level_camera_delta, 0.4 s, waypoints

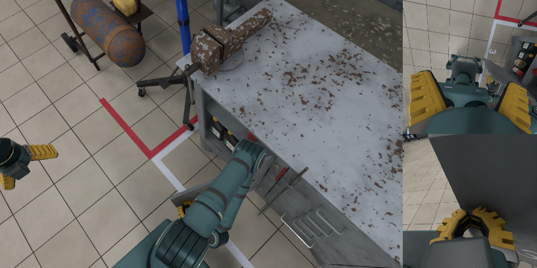R -125 1100 188, -70 34 63, 67 1 74, 1. L -477 640 211, 0 100 0, 75 0 67, 87. Camera 1772, -4 90 43, 100 5 0

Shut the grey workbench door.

R499501502500500500510 L499501503500500500501
